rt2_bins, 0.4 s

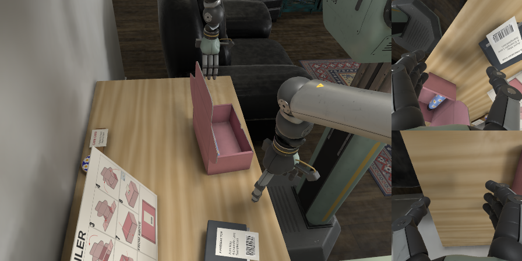R 432 -322 139, 4 0 -100, -2 100 0, 97, tips 0 -58 145, 23 57 147, 0 57 147, -23 57 147. L 344 305 188, 0 0 -100, 81 58 0, 109, tips 0 64 145, 23 -62 147, 0 -62 147, -23 -61 147. Base. Camera 615 734 852, -10 -69 -72, -99 11 3

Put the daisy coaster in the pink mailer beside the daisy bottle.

0 129 128 128 128 128 128 57 128 128 128 128 128 128 128 128 128 128 128 128 129 128 128 128 128 128 35 128 128 128 128 128 128 128 128 128 128 128 128 169 128 128
